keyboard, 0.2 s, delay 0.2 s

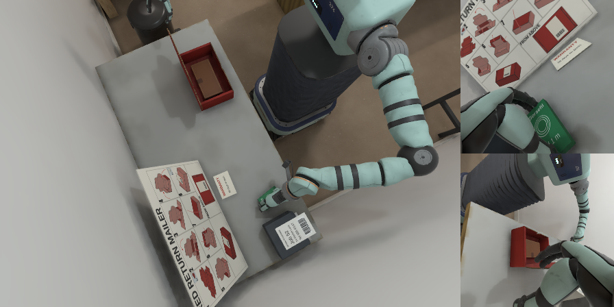R -246 808 637, -20 92 -35, 88 1 -47, 63, tips 13 2 104, 18 77 105, 3 77 105. L 145 952 8, 0 100 1, 79 0 62, 76, tips 12 7 104, 18 -80 105, 3 -81 105. Base. Camera 1772, 0 98 18, 100 0 0

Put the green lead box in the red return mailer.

R> x1 L> r13 x15
